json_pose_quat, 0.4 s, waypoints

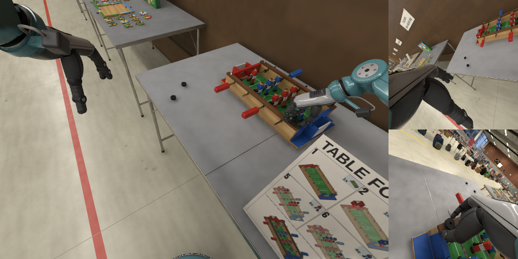R 600 -314 99, -1 -1 -100, 32 95 -1, 22, tips 15 21 125, 15 73 126, 7 44 74. L 448 244 319, -3 0 -100, -100 0 3, 96, tips 15 12 123, 21 -106 124, 4 -106 125. Base. Camera 161 6 555, 63 5 -77, 8 -100 0
{"right": {"position": [0.600, -0.314, 0.099], "rotation": [0.003, -0.163, -0.987, 0.005], "gripper": 0.022, "thumb": [0.015, 0.021, 0.125], "index": [0.015, 0.073, 0.126], "middle": [0.007, 0.044, 0.074]}, "left": {"position": [0.448, 0.244, 0.319], "rotation": [0.009, 0.707, -0.707, -0.009], "gripper": 0.096, "thumb": [0.015, 0.012, 0.123], "index": [0.021, -0.106, 0.124], "middle": [0.004, -0.106, 0.125]}, "base": [0.000, 0.000, 0.000]}

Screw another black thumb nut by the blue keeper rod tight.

{"right": {"gripper": 0.020, "thumb": [0.015, 0.024, 0.125], "index": [0.015, 0.070, 0.126]}}
